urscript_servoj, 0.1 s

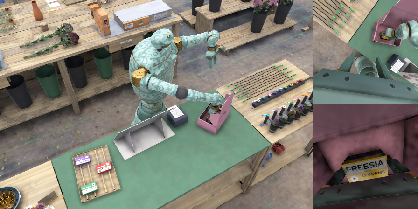R joints 96 -8 -122 46 -92 78 -151, 572 12 20, 0 -1 -100, -2 -100 1, 110. L joints 105 53 -61 122 151 -136 121, 425 215 342, 24 -9 -97, -3 -100 8, 60. Torso joints 293. Base. Camera 991 -1346 1632, -39 56 -73, 83 56 -1
servoj([1.6709, -0.1366, -2.1229, 0.8025, -1.6034, 1.3630, -2.6291]) # right
rq_move(0) # right
servoj([1.8384, 0.9178, -1.0701, 2.1301, 2.6289, -2.3671, 2.1053]) # left
rq_move(115) # left
set_torso([0.293])
set_base([0.000, 0.000, 0.0000])

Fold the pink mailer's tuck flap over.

servoj([1.7394, -0.1093, -2.1095, 0.8771, -1.5965, 1.3937, -2.6107]) # right
set_base([0.000, 0.000, -0.0001])
